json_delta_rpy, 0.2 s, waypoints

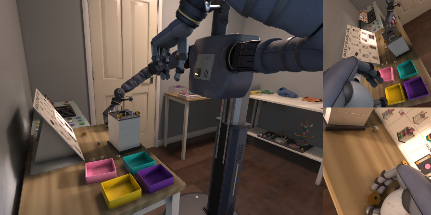R 472 -419 16, 0 0 -100, 74 67 0, 32, tips 15 23 124, 23 70 126, 6 71 126, -10 40 66, -21 39 60. L 420 249 397, 0 0 -100, -34 94 0, 26, tips 15 -26 124, 24 -67 125, 6 -67 125, -10 -40 66, -21 -39 60. Base. Camera 649 680 437, -41 -87 -26, -91 42 3

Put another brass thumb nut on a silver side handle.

{"right": {"position": {"x": 0.1, "y": 0.1, "z": 0.3}, "grip": 0.28, "thumb": {"thumb_x": 0.0, "thumb_y": 4.0, "thumb_z": 0.0}, "index": {"index_x": 0.0, "index_y": -5.0, "index_z": 0.0}, "middle": {"middle_x": 0.0, "middle_y": -5.0, "middle_z": 0.0}, "ring": {"ring_x": -0.1, "ring_y": 0.0, "ring_z": -0.3}, "little": {"little_x": 0.3, "little_y": -0.1, "little_z": 0.1}}, "left": {"position": {"x": 0.0, "y": 0.1, "z": 0.0}, "thumb": {"thumb_x": 0.2, "thumb_y": 0.1, "thumb_z": 0.0}, "index": {"index_x": 0.0, "index_y": -0.1, "index_z": 0.0}, "middle": {"middle_x": -0.2, "middle_y": -0.8, "middle_z": 0.0}, "ring": {"ring_x": 0.0, "ring_y": -0.3, "ring_z": -0.1}, "little": {"little_x": 0.3, "little_y": 0.1, "little_z": 0.0}}, "base": {"forward": 0.1, "left": 0.0, "turn_left": 0.0}}
